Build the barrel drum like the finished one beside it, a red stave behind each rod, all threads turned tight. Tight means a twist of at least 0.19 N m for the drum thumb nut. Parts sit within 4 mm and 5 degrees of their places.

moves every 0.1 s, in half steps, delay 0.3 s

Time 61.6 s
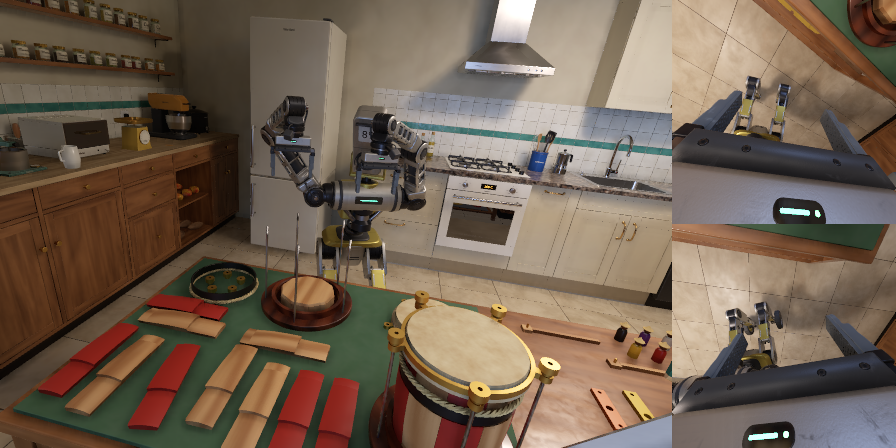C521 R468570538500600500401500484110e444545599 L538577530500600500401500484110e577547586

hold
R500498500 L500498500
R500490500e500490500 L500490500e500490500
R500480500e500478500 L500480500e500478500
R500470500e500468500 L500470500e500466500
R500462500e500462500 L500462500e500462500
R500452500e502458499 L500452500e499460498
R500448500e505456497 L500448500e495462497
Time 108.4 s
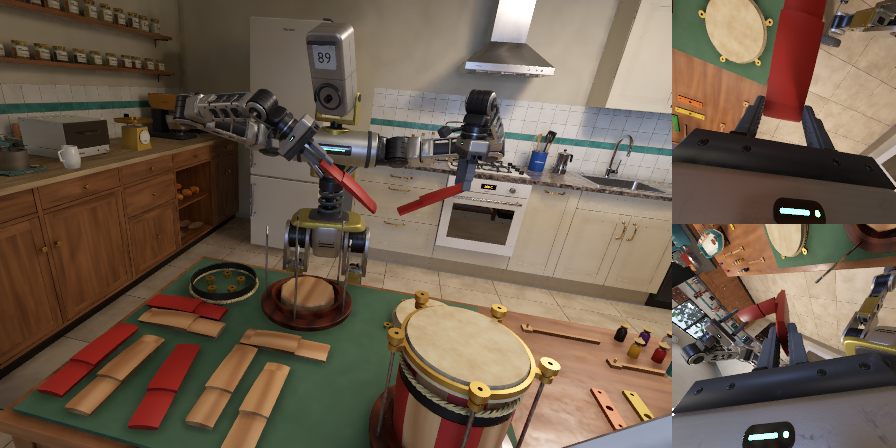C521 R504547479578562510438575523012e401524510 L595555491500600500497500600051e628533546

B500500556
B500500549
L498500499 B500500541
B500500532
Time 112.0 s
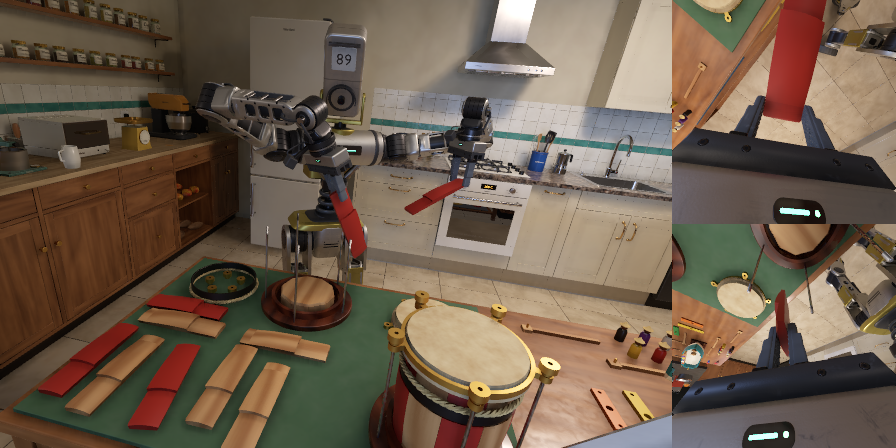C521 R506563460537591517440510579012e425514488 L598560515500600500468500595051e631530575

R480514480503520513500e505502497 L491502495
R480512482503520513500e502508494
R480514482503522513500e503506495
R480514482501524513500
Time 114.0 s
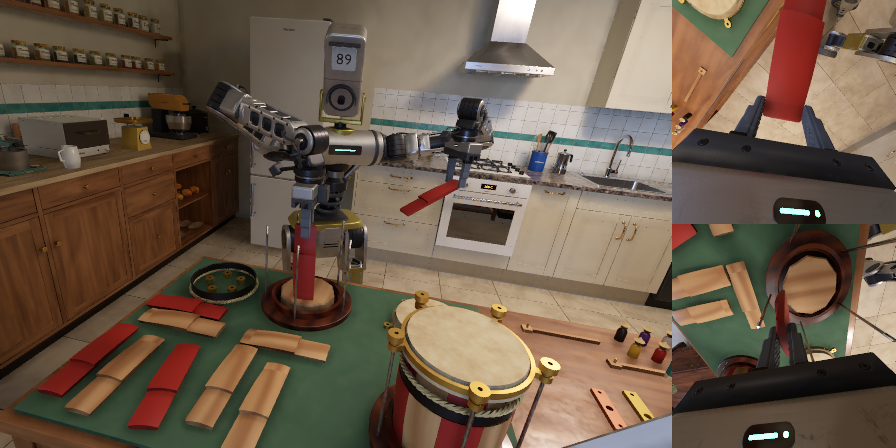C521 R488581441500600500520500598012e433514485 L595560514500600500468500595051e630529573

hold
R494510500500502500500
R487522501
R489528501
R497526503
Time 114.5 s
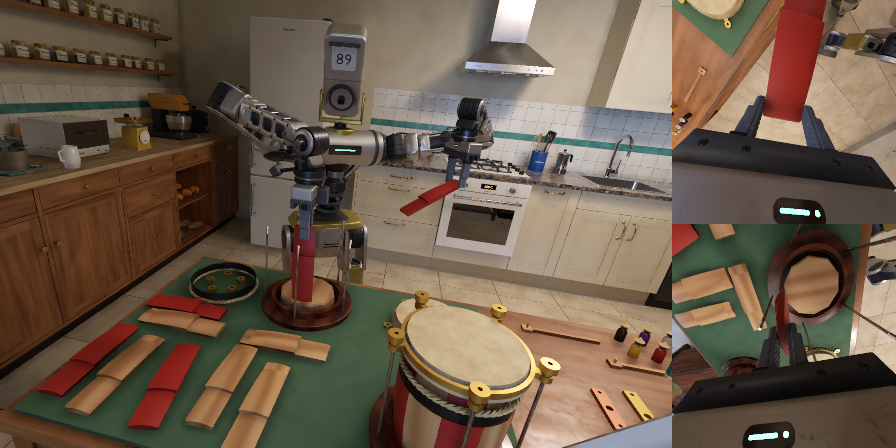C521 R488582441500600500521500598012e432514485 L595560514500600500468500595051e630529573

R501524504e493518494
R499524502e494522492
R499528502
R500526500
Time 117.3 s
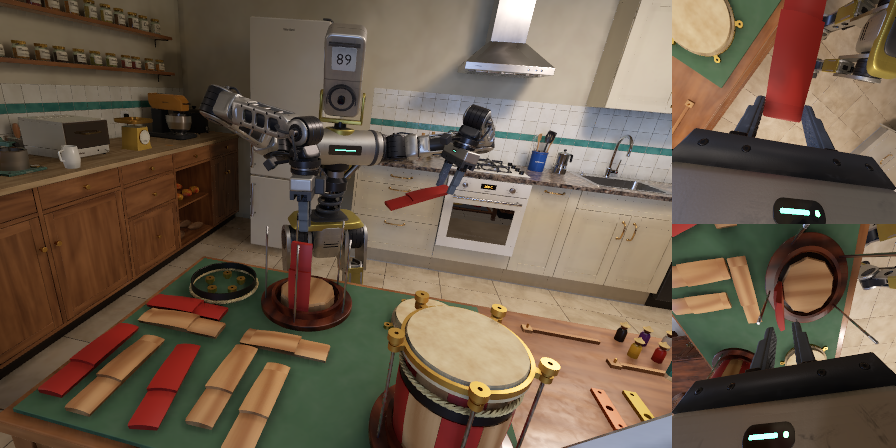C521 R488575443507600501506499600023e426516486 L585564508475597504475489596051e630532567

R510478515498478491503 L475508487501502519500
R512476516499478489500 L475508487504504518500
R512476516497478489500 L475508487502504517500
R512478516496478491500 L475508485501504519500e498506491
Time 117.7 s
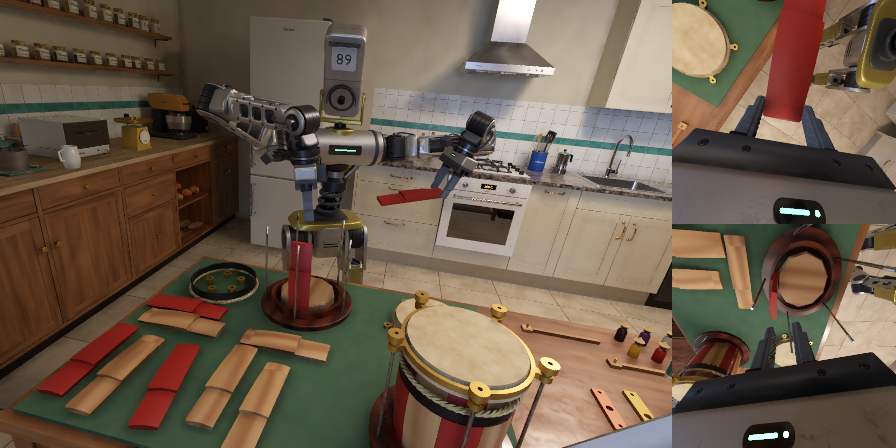C521 R490570446514599501489500599024e423515488 L579566505462592506479485597051e630534565

R512480518496478491503 L475508485501502521500
R511478520496478491500 L475508485501502521500
R511478520495478488500 L475508487501504519500
R513478520495478488500 L475506487501504519500
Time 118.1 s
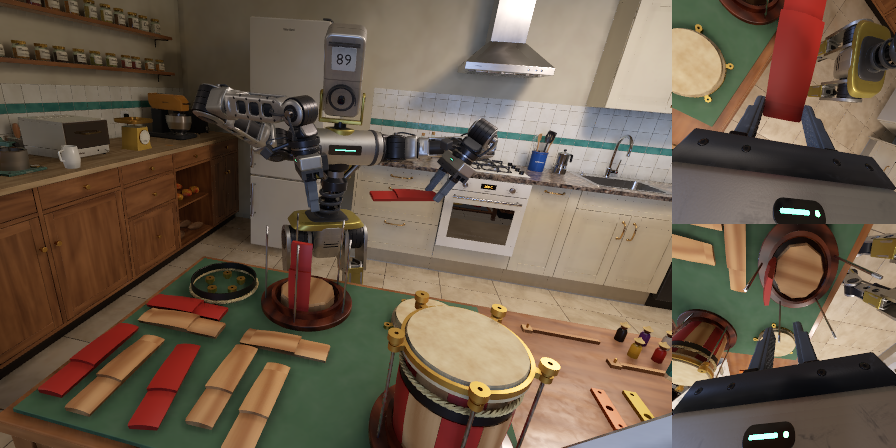C521 R492565450521598502472504596029e421516489 L574568502450586508484482597051e629536562

R514480518494478490503 L475506485501502519500
R515480521494478490500 L475508485501502519500
R513482520494478490500 L477508486501502519500
R513480520494478490500e492496508 L477506486501504519500
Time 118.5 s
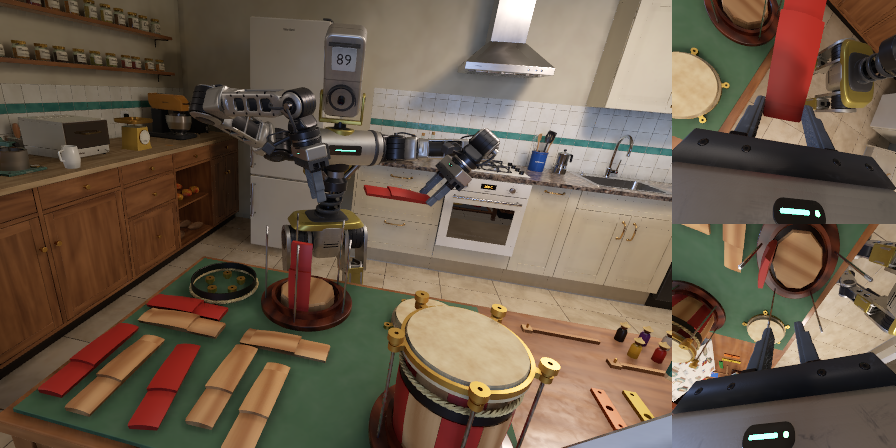C521 R495560454528596503458510590032e418516490 L569570499439578510489479597051e629539559

R515480521492478490504 L475506487499504518500
R515480523492478490500 L475508485499502518500
R515480523492478490500 L475508485501502519500
R513480520492480490500 L475506485501502519500
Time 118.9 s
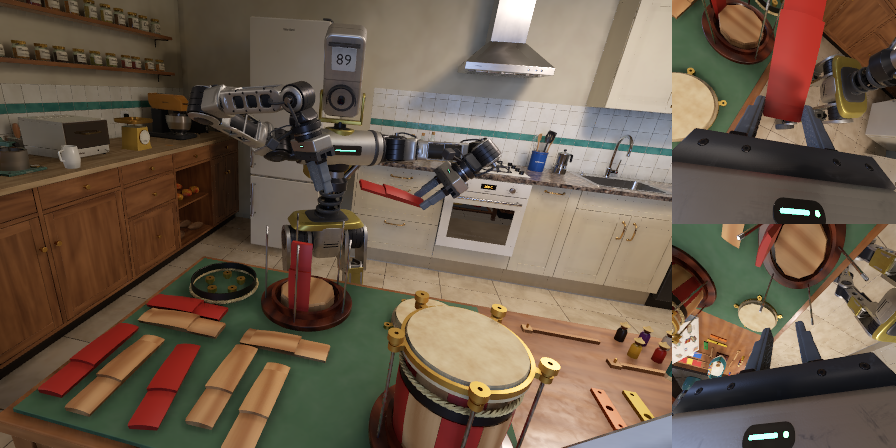C521 R497557458534594503446517583032e417516491 L564571496430571512494477597051e628542557

R513482520492480490503 L477506486499502520500e493514488
R515482523492480490500 L477506486499502520500
R514480525490480489500 L477506486501502519500
R515482523490480489500 L476506487502502517500
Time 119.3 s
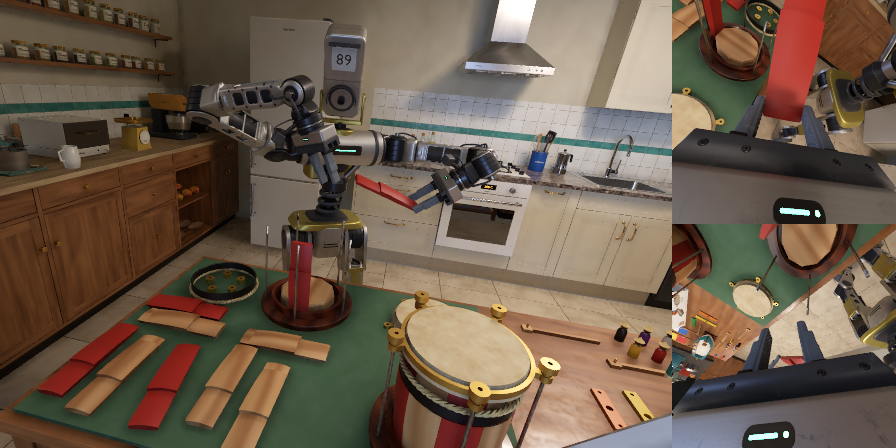C521 R501552463541591504434527571039e414517492 L558573492420559513499477597051e627547553

R515480521490480489500 L477506486499502518500
R515480523490480489500 L477506486499502520500e489540487
R513480522489480489503 L477506486501500521500e487546486
R513480520489480489500 L477508486501500519500e484546483
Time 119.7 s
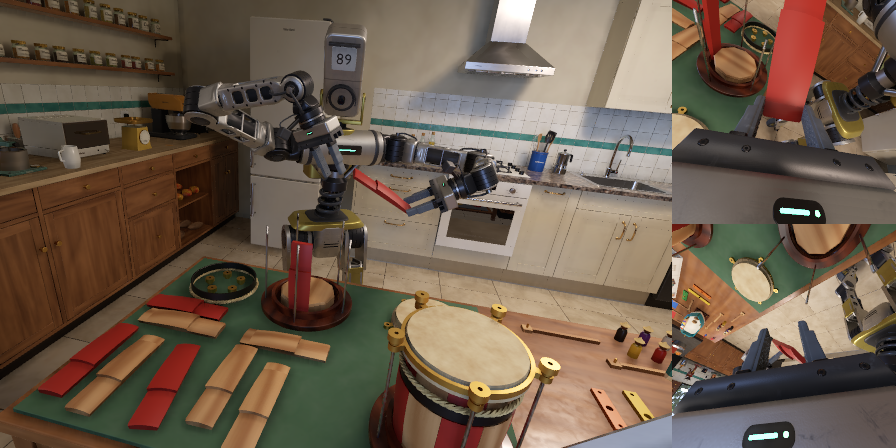C521 R504548468548588505427537558039e413518493 L553574489413548515504477597051e625551549

R513480520489480489500 L477506486499502518500e481546485
R515480521489480489500 L477506486499502518500e479546484
R515478521488480491500 L477506486499500518500e481540487
R513478522486480490500 L475506485499500520500e477542486
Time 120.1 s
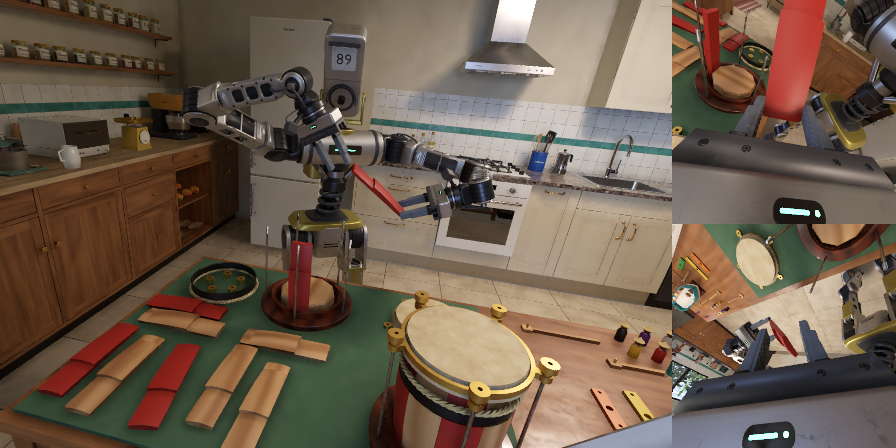C521 R506543472554584505423547543042e412518494 L549576486408535515508479597051e621561546

R513476522485480488500 L475506485500500523500e473546484
R508482515490486491500 L482504489500500516500e480534490
Le491516495
R502498501
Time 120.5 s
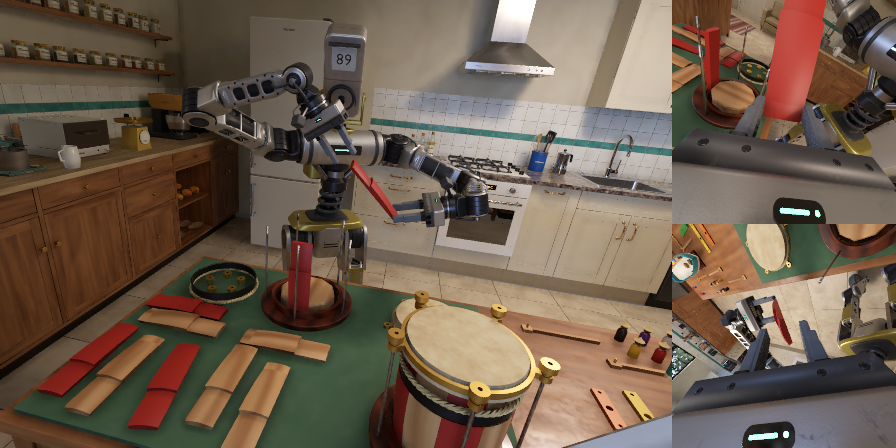C521 R509539477560580506422557527042e411519494 L544577482404521516512481597051e617570543

L500500500
hold
hold
R513518499
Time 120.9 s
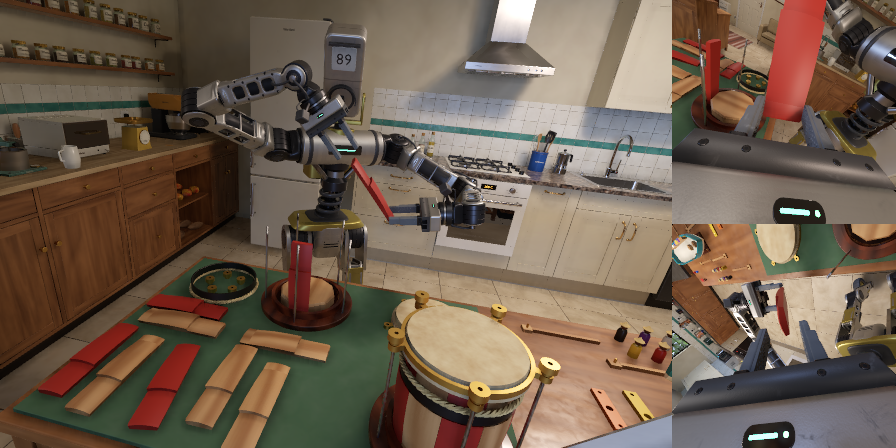C521 R510537478562578506423560522042e411519494 L542577481403517515512482598051e615572542

R527534501501498498500
R531540502
R529534501
R520526501
R514518502
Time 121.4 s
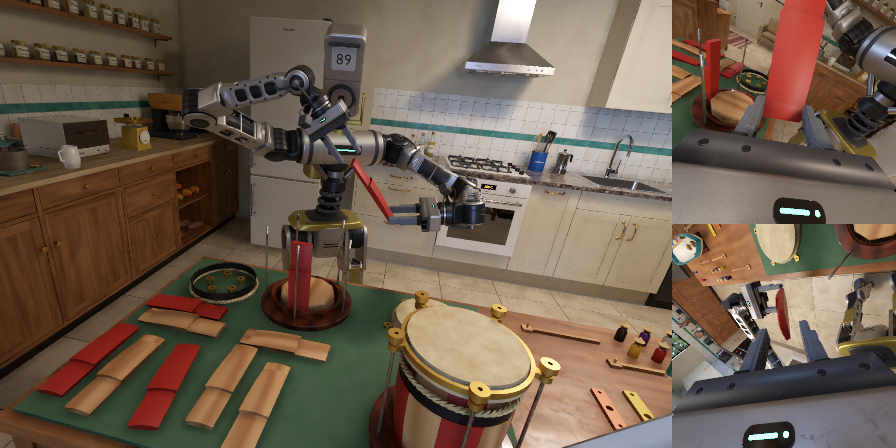C521 R514542478563578507423560521042e413520492 L542577481403517516512482598051e615572542

hold
R502502501
hold
R500500500500500500460
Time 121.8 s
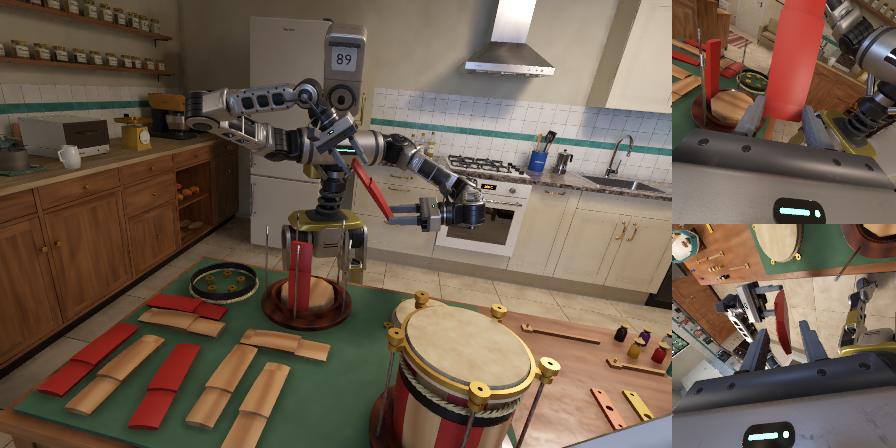C521 R518547479563578507423560521042e415520491 L542577481403517516512482598051e615572542

R500500500500500500460
R500500500500500500464
hold
hold
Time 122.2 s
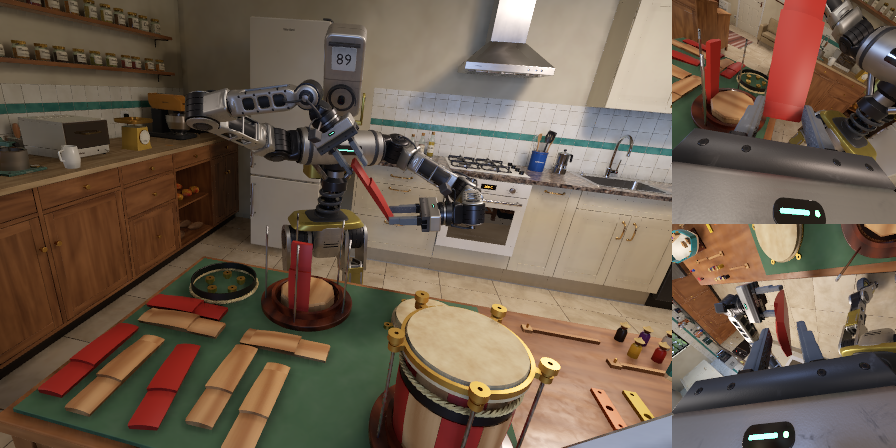C521 R518547479563578507423560521012e415520491 L542577481403517516512482598051e615572542

hold
hold
hold
L500500500500502500520
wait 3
L506498500
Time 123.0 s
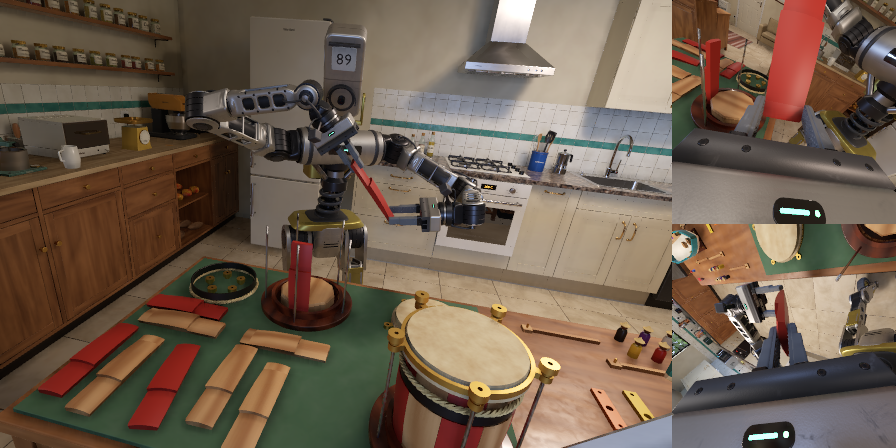C521 R518547479563578507423560521012e415520491 L542577481403517516513482597072e615572542

R496500501 L519496497e499508504
R491500502 L533494494e499508504
R487502503 L539494492
R488508499499502504500 L546492492
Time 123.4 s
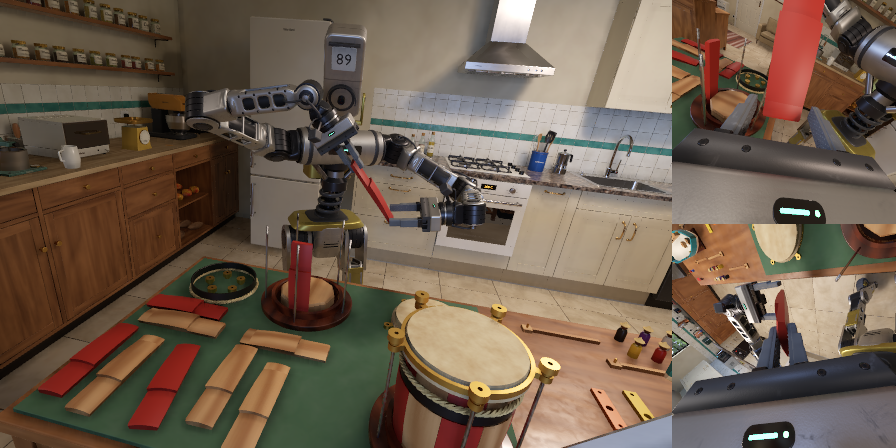C521 R517547479563578507423560521012e414520491 L544577481403517516513482597071e615573542

R491518487500502508500e504492501 L550492493497500497500
R492526477500504515500 L547494496491502494500
R491532471502506517500 L535496499485504488500
R488540468503508521500 L526498503481504485500
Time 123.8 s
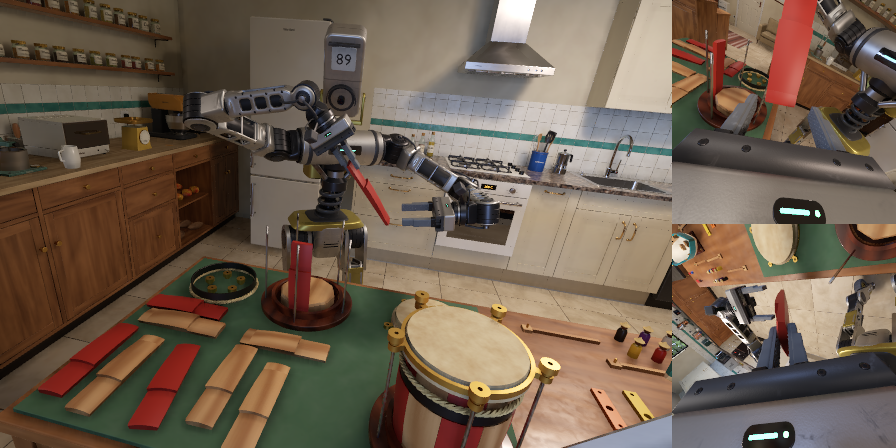C521 R515549478560580506421558522012e413520491 L553575480403517516513482598071e616572542

R483548462501510525500 L521496506479504484500
R481550462501510527500 L523498508479506484500
R477550461500512529500 L523496508479506484500
R476550458500512529500 L523496508479506484500
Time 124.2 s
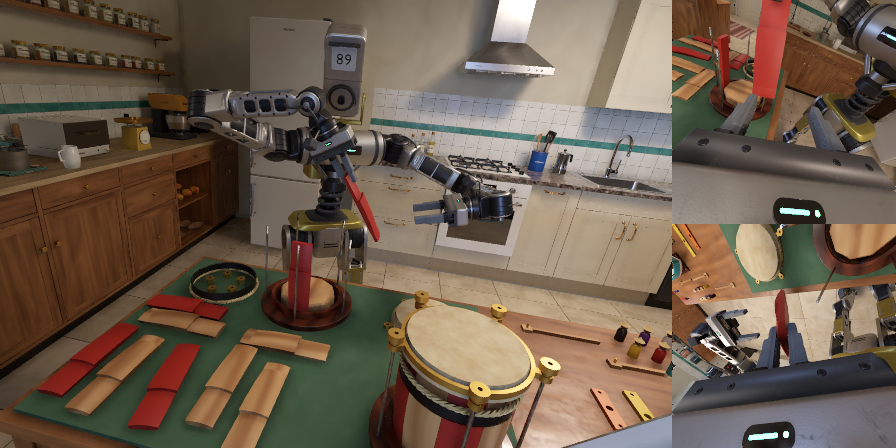C521 R513557471547588504415545527012e418519489 L560575480406529516514493599071e618568543

R475548460500514529500 L522496510482506483500
R478542465501514527500e534490488 L520496512482508483496
R482536468502512523500e534488490 L519494513481508485500
R486530474501510521500e532494490 L519494513481508485500
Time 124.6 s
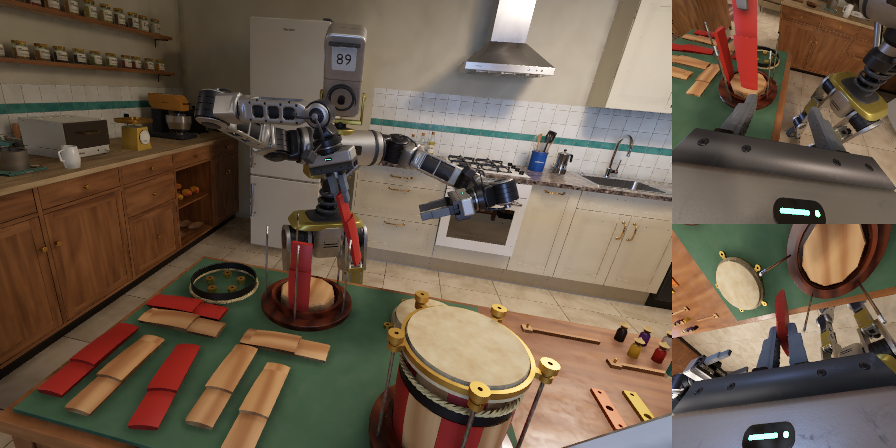C521 R508568462527596501410525535012e425518486 L565574482411543515519506598071e620564545

R491526479500510516500e527498491 L521494516482510483497
R496520482499508512500 L521494516482510483495
R500514485500506508500 L519494515482510483500e511478511
R504514486502506509500 L518494517483512485497
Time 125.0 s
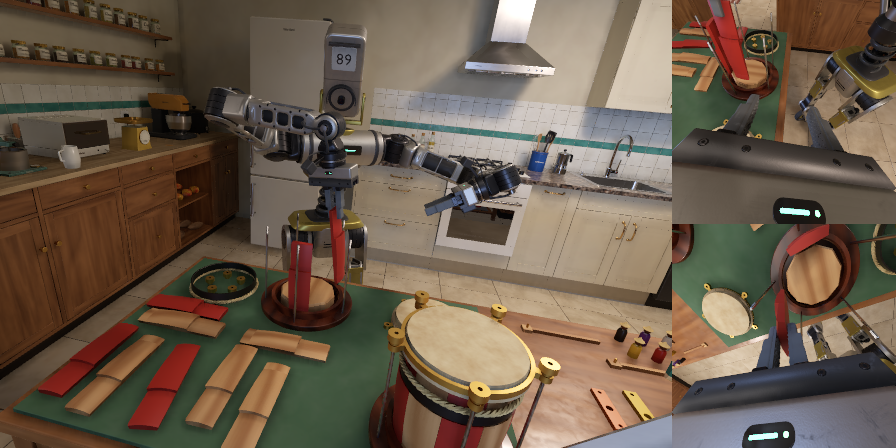C521 R505575456512599500410511542012e432517484 L569573485418556514526516595064e622561547

R506516485501508511500 L518494517486512484500
R509518482501508511500 L518494517486512484500
R511516482500508508500 L518492519484512483500
R511512489500506506500 L517492521484512483495
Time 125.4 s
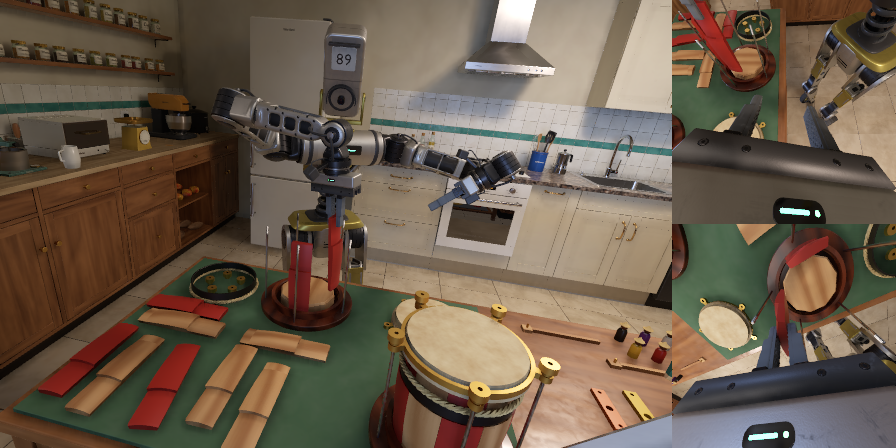C521 R506579453504600500412504547012e437517482 L573572489427567512536523590059e624557550

L517492521484514483500
L518492519486514484500
L518490519486514484500
L517492521488514482495
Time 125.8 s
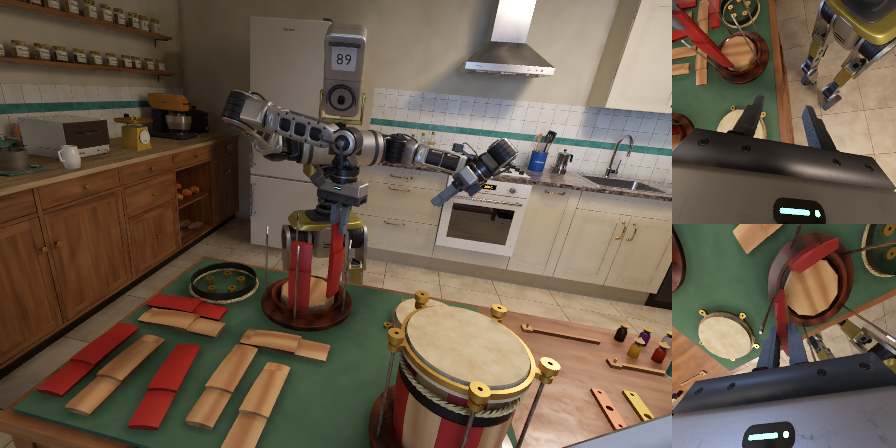C521 R508581451499600500414499551012e443518481 L576570493437577510548528583054e626555553

L517492521488514482500
L517492521488514482497
L519490522488516482500
L519490522488516482500e508478517
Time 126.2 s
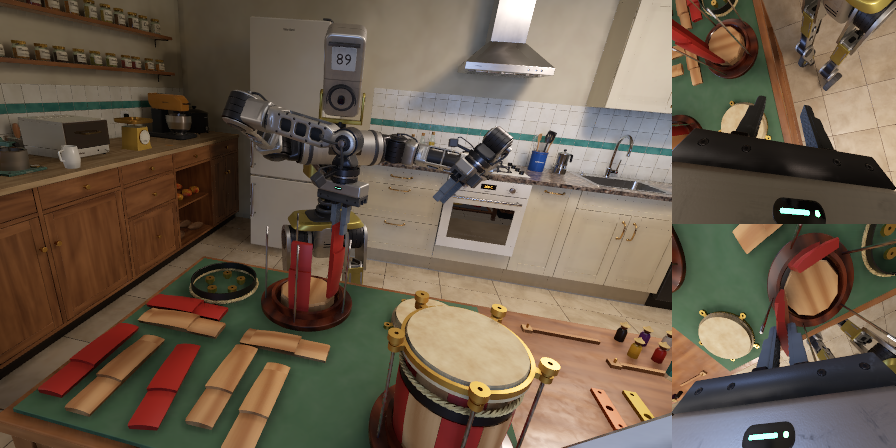C521 R508581451500600500414500551012e443517481 L580568498448585509560529575049e628552555

L519490522488516482500e509472519
L517492521490516483495e507470520
L517492521492516483500e506472518
L517490521492516483500e504474516
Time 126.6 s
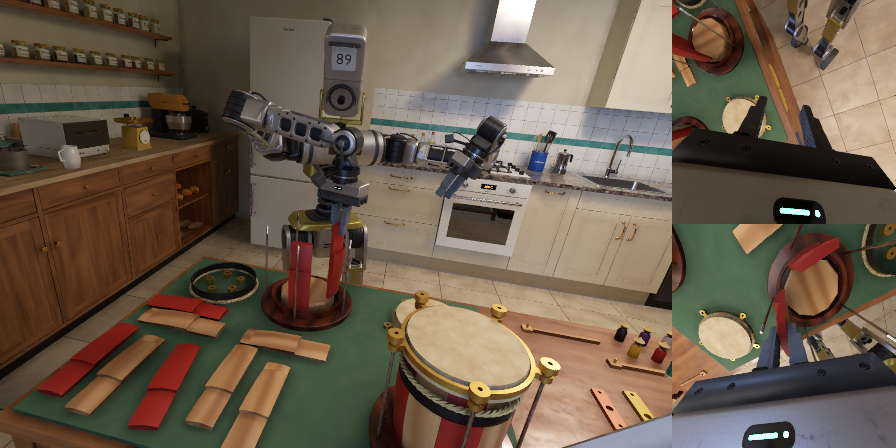C521 R508581451500600500414500551012e443517481 L584566502461592506572526565046e629548559

L517490521493516481500e504480516
L518488519493518481500e504478516
L520490520493518481500e503472519
L520490520493518481500e503470521
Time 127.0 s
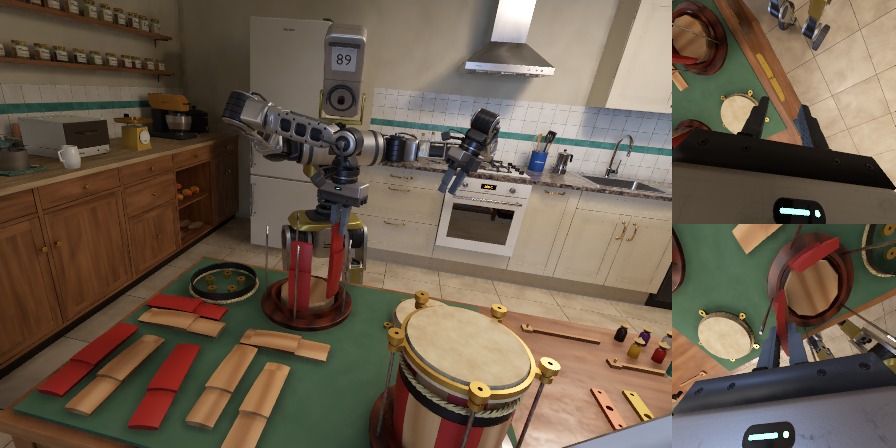C521 R508581451500600500414500551012e443518481 L587564507474597504582519554041e630543563

L520490520494518482500e503474521
L520488518495518480500e503478519
L522488518495518480500e501478519
L519490515496516482500e500482515
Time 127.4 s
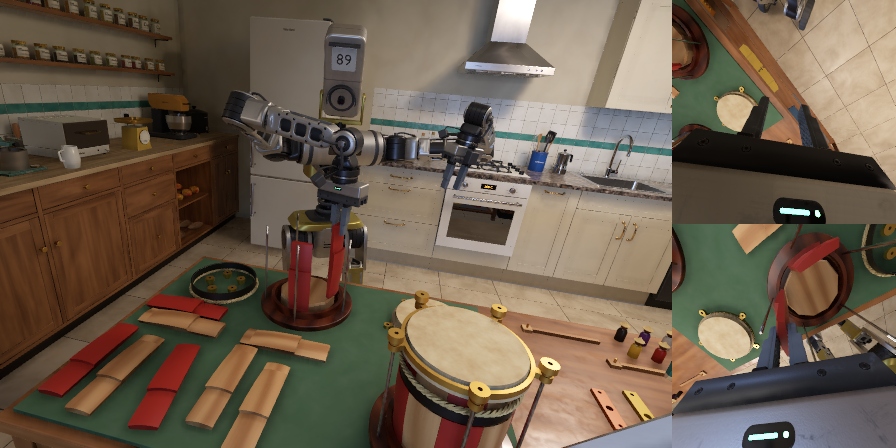C521 R508581451500600500414500551012e443518481 L591562511487599502590511543041e631538566

L510496509
hold
hold
hold
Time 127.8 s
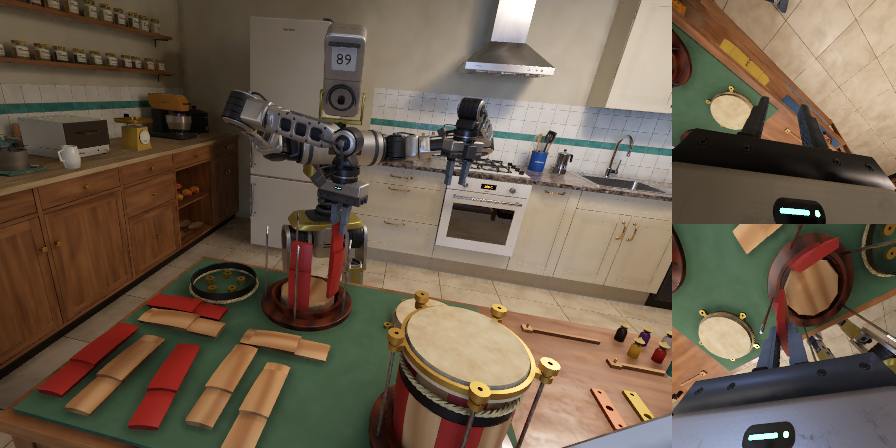C521 R508581451500600500414500551012e443517481 L595560514500600500595500532041e631533570

R501512498
R503524497
R501530498
R498526501
R497524503
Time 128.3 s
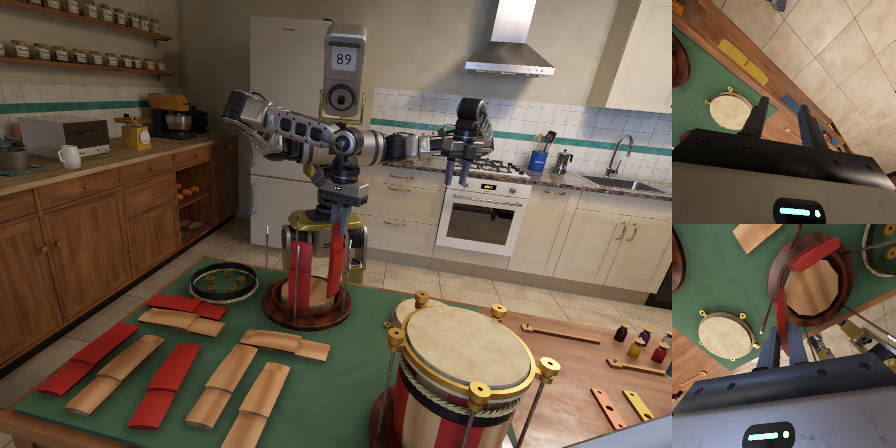C521 R508583450500600500414500551012e443519480 L595560514500600500595500532041e631534570

R499524502
R500526500
R500526500
R500516500
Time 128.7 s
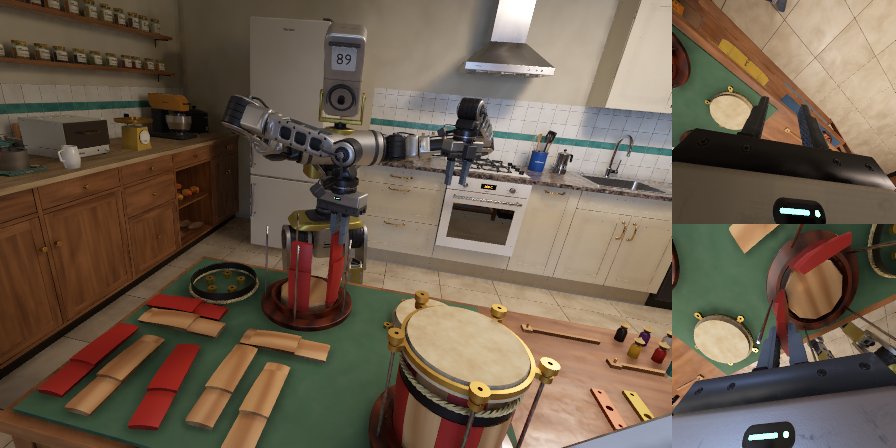C521 R508589451500600500414500550012e443521479 L595560514500600500595500532041e631534570

hold
hold
R501500498
hold
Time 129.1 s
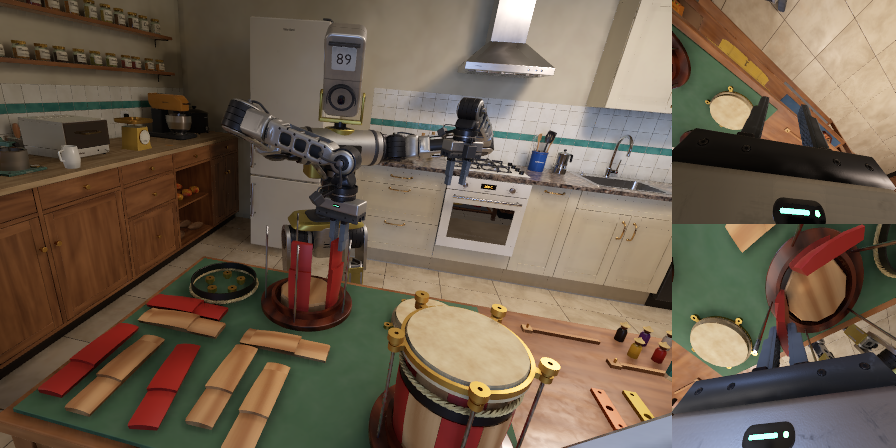C521 R508592451500600500414500551012e443522479 L595560514500600500595500532041e631533570

hold
hold
R500500500500500500511
hold
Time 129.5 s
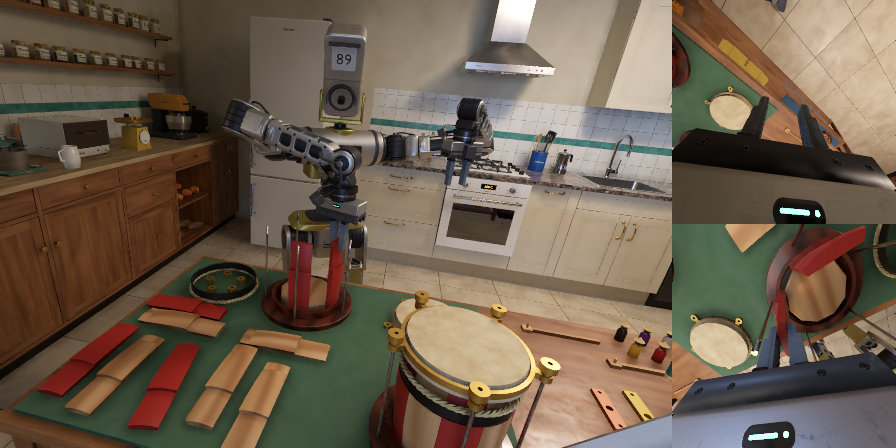C521 R508592450500600500414500551012e443522479 L595560514500600500595500532041e631534570

hold
hold
hold
R499480502
R500456500
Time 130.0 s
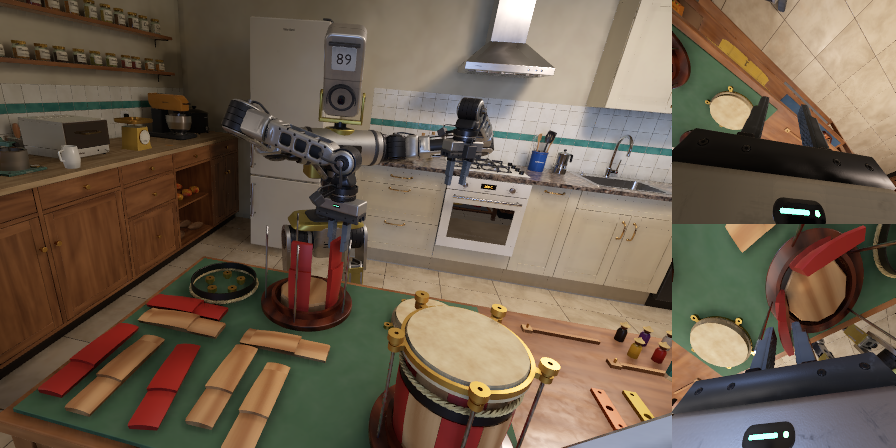C521 R508592450500600500414500550023e443522479 L595560514500600500595500532041e631534570

R500444485496498499500 L499500502e500490508
R497448464494496498500 Le500488508
R495468443490494499500
R493488426486494498500 L500500500
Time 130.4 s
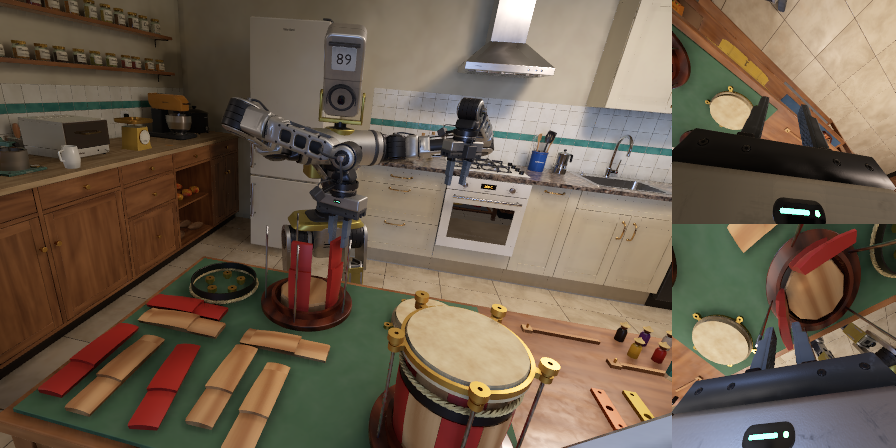C521 R508586450500600500414500550023e443520480 L595560514500600500595500532041e631533571

R492502431488494499500
R492506446490494499507
R487510447489494501500
R480516437487494503510e512510495
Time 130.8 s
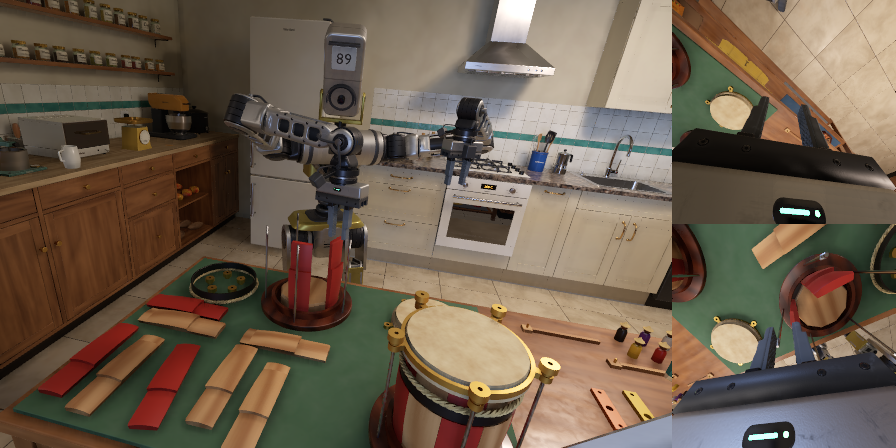C521 R507580437501600492412505547023e445521479 L595560514500600500595500532041e631532571

R469528423485492502500e506518493
R458538410482490504510e505528491
R446548409482490504500
R438554415482490506510
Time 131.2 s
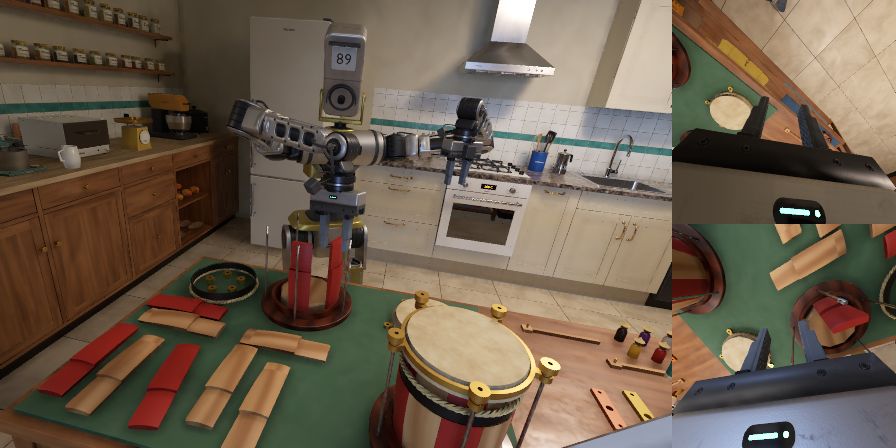C521 R504583425501599484410508542040e447524478 L595560514500600500595500532041e631532571

R429560425481490507500
R424564436483488510508
R422562450485490508500e473532499
R423560463487490509500e471528500
